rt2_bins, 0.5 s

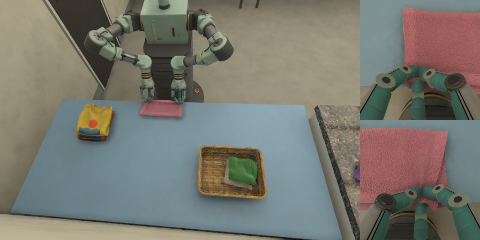R 459 -103 828, 53 0 -85, -42 -86 -27, 4, tips 0 -6 148, 9 8 148, -10 8 148. L 464 96 828, 54 -1 -84, 42 -86 28, 0, tips 0 5 147, 7 -4 148, -6 -7 147. Base. Camera 1166 228 1835, -49 -10 -87, -8 99 -7

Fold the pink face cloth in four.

0 123 128 127 128 127 128 169 128 128 128 128 129 129 128 128 128 123 128 127 128 128 128 166 128 128 128 128 128 128 128 128 128 128 128 128
